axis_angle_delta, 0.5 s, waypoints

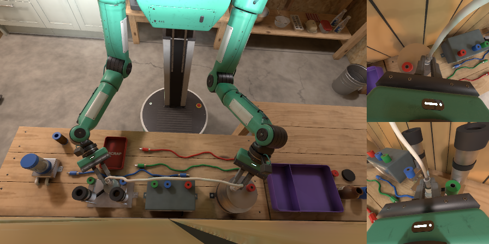R 663 -270 80, 75 55 -36, 59 -81 0, 16. L 689 219 198, 57 -31 -76, -48 -88 0, 16. Base. Camera 800 -24 880, -45 6 -89, -1 100 7

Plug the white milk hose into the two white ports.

right position: -0.2 0.0 0.3; rotation: -0.36 0.93 -0.06 0.1; gripper: 0.0
left position: 0.1 0.0 0.3; rotation: 0.66 -0.50 0.57 0.1; gripper: 0.0
base: 0.0 0.0 0.0
